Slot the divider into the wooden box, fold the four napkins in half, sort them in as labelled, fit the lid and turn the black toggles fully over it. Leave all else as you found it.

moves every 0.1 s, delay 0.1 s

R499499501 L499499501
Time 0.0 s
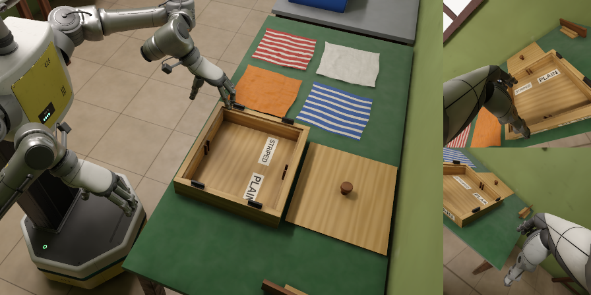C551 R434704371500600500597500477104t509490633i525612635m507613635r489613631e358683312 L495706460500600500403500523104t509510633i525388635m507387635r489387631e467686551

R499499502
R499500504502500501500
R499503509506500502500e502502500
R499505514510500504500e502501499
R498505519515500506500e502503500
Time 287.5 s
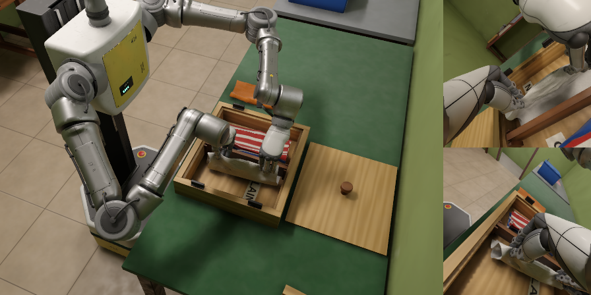C551 R503747440497600492537508593000t516539635i525553635m507554636r489551632e436721365 L539747426497600492537508592000t517458635i525445636m506446636r489449631e537689538

R496511491498500500500t502515496 L496511491497500500500t502487496e498508491
R495511492498500501500t502515495 L495510492t502487496
R495510492498500501500t502515495 L495510492498500501500t502487496
R496510492497500501500t502515495 L496510492498500501500t502487496
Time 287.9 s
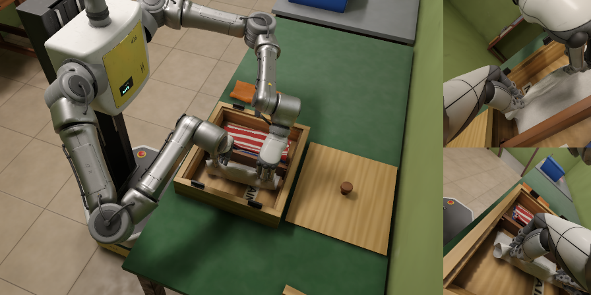C551 R501752436496599490537511592000t516539636i525553635m507555636r489551632e432723363 L537752422496599489537511592000t517458635i525445636m506446636r489449631e537692535

R496511492t502515495 L496511492498500501500t502487496
R496511492498500501500t502515495 L496511492498500500500t502487496
R496510492t502515495 L496510493498500500500t502487496
R496508494498500500500t502515496 L496507494498500500500t502487496
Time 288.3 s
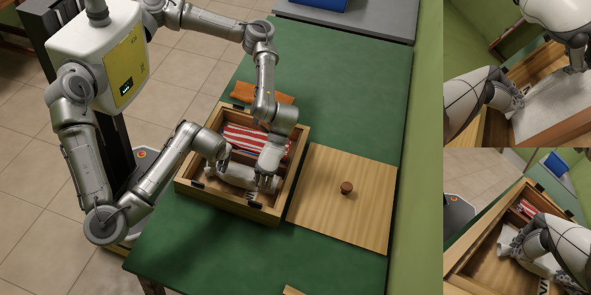C551 R499757432495599487537515592000t516539635i525553635m507554636r489551632e429723362 L535757417495599487537514592000t517458635i525445636m506446636r489449631e535697532

R497506496t502515496 L497505496t502487496
R498503498t502515496 L498503498499500500500t502487496
R499501499t502515495 L499502500t502487496
Rt502515495 Lt502487496
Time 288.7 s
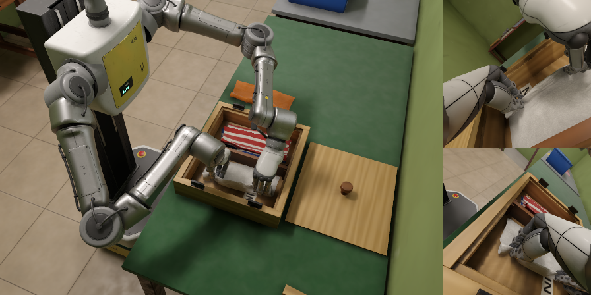C551 R498760429494599485537516592000t516539636i525553635m507555636r489551632e426724362 L534760415495599485537516591000t517458635i525445636m506446636r489449631e534699530

Rt502515495 L499499501t502487496
Rt502515495 Lt502487496
Rt502515495 Lt502487496
Rt502514496i498494498m500495498r500501500 Lt501488496i498507497m500503498r500499500
Rt500505497i500503500m500504499r500509501 L499499501t500497498i500499500m500495500r500491501
R499499501501500500500t499494499i500514501m500515500r500515501 L499499500501500500500t498509499i500486501m500485500r500485501
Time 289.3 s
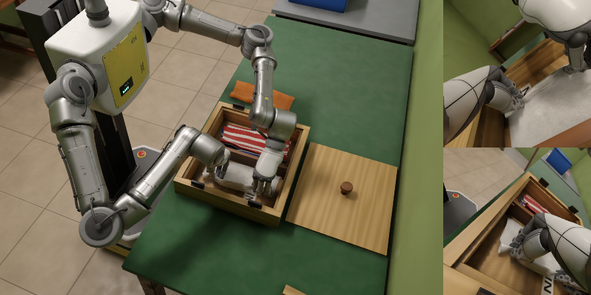C551 R498760429494599485537516592000t516539635i525553635m507554636r489551632e426724362 L534760415495599485537516591000t517458635i525445636m506446636r489449631e534700530

R499498500t498488499i501521500m499516500r500524501 Lt498516499i500481500m500482500r500483500
R499498499502500500500t498487500i500519499m500515500r500516500 L498498500502500499500i500481500m500486500r500483500
R498498499502500499500t499493500i500510499r500508499 L498497499502500499500i500492499r500490499
R498498499502500499500 L498497499502500499500
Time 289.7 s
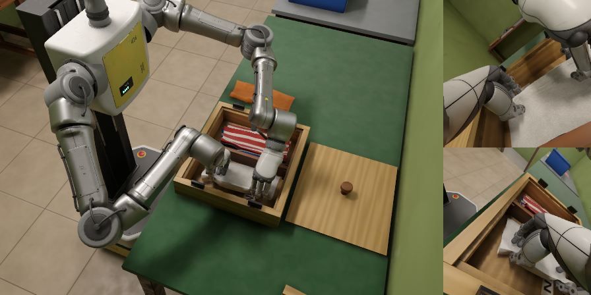C551 R498760429495599487537514592026t515529634i525572636m506571636r489574633e425724361 L534760414495599487537514592027t515471634i525427636m506428636r489429632e534699529

R498498500502500499500m500501500r500500499 L498498499502500499500
R499498500502500500500 L498498500502500499500
R499499500501500500500
L499499501
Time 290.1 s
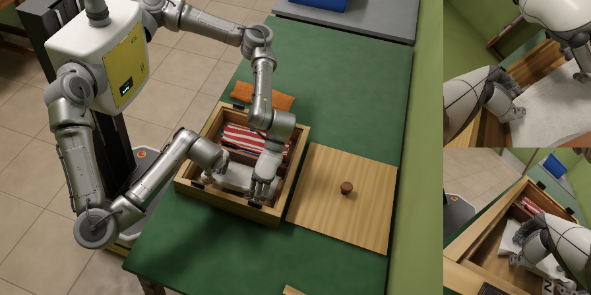C551 R498759428496599490537511592032t515527634i525575635m507575635r489575631e423724361 L533760414496599490537511592032t515473634i525425636m506426636r489425631e534697526

hold
hold
R500497501 L499497501
R500494501501500499500 L499495501501499500500
R499491500 L500491501
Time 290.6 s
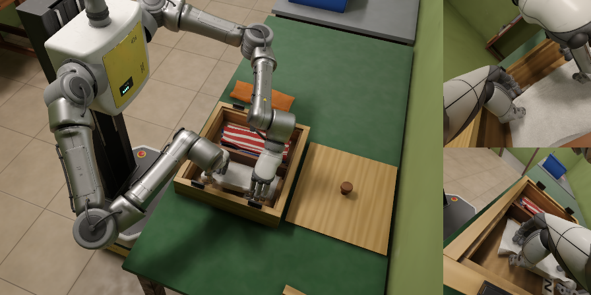C551 R498759428496599490537511592032t515527634i525575635m507575635r489575631e423724361 L533759414496599490537510592032t515473634i525425636m506426636r489425631e534697526

R499487500 L499487500
R500483500501500499500 L499482500501500499500
R500480501502500499500 L500479501502500499500
R500479502502500499500 L500478503e501485498
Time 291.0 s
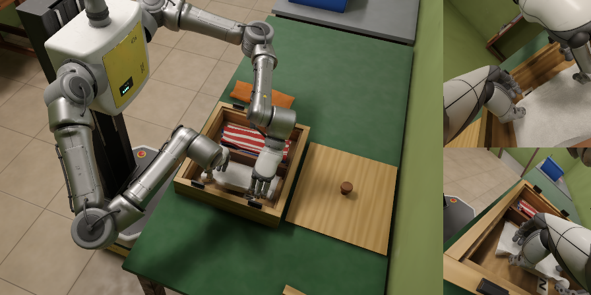C551 R498754428497600492537509593032t515527634i525575635m507575635r489575631e423721359 L533754413497600492537509593032t515473634i525425636m506426636r489425631e534694526

R500479504502500499500 L500478504502500500500e501483498
R501479507502500500500 L501479507502500499500
R501480508502500500500 L501481508502500499500
R502483509502500499500 L502483508
